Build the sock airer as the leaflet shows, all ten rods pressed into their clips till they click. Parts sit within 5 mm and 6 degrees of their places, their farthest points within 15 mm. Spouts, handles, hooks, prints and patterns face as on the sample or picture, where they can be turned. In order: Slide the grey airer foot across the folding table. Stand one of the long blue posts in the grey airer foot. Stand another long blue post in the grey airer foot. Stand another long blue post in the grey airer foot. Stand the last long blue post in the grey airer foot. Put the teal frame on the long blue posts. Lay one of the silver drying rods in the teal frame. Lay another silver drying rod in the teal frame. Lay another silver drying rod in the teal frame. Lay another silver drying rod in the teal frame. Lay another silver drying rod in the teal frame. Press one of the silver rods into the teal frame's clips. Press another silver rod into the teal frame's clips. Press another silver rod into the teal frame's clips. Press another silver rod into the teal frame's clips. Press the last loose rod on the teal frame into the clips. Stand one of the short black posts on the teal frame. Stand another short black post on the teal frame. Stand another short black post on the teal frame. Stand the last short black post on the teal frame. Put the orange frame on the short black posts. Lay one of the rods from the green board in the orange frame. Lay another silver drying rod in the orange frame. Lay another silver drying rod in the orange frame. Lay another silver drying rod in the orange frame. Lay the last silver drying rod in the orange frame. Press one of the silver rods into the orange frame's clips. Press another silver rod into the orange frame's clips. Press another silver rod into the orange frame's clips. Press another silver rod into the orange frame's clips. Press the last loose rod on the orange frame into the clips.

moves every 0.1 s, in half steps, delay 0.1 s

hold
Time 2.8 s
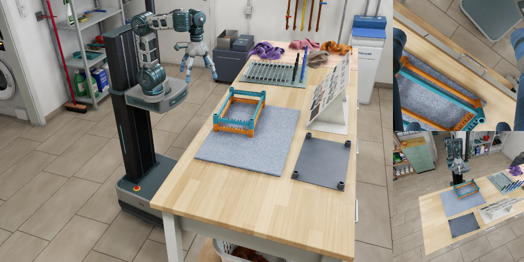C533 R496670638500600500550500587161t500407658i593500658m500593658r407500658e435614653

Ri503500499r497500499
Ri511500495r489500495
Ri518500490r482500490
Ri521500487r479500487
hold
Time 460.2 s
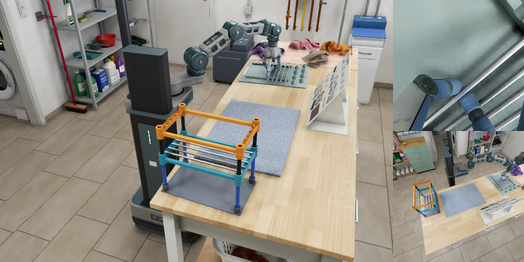C533 R609727768500600500595500469004t500492657i623500639m500515657r377500639e545651736

Ri493500506r507500506
Rt500513492i493500506r507500505
Ri493500505r507500505
Ri492500506r507500505
hold
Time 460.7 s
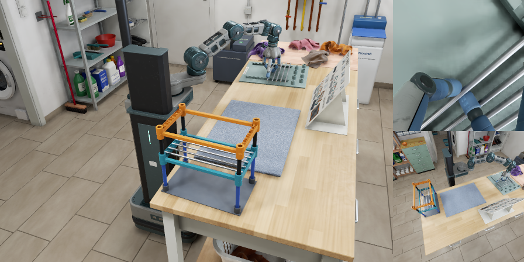C533 R609727768500600500595500469002t500492656i618500643m500513656r382500643e545651736

R500490500
R500476500
R499462495500502500500
R496454484500508500500
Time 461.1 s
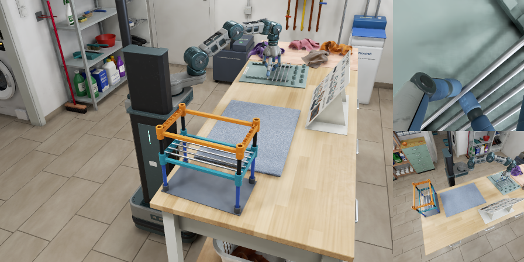C533 R609722767500600500595500469002t500492656i618500643m500513656r382500643e545650735

R492452461500514500500
R487452435500522500500
R478454414500528500500
R469456404499530502500
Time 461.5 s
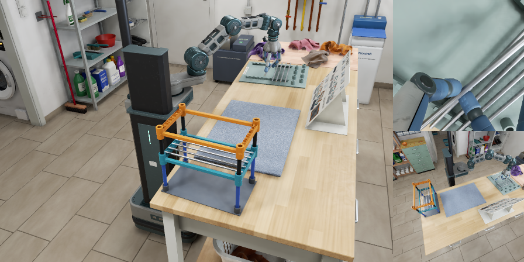C533 R606713755501600500589499455002t500492656i618500643m500513656r382500643e539638728

R464458401499532502500
R459460403499532502500
R453462402499532502500e448446438
R449466404499532502500e442454440
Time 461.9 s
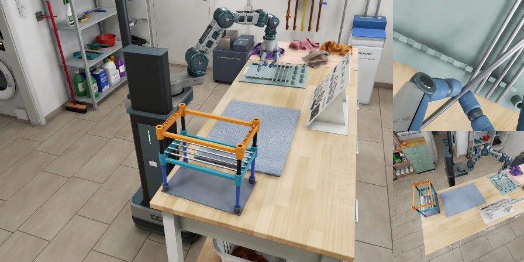C533 R597704735501600500577499436002t500492656i618500643m500513656r382500643e528625716

R446468405499532502500
R442468407499532502500
R441468409499530502500
R441470406499530502500t500512493m500478486r507500505
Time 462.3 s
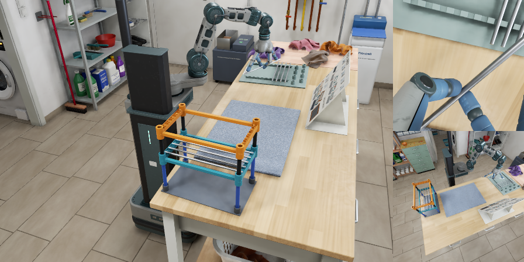C533 R585698716501600500560500420002t500492656i618500643m500513656r382500643e514618706

R441470406499532502500
R440470408499532502500
R440470408499532502500
R441470409499532502500
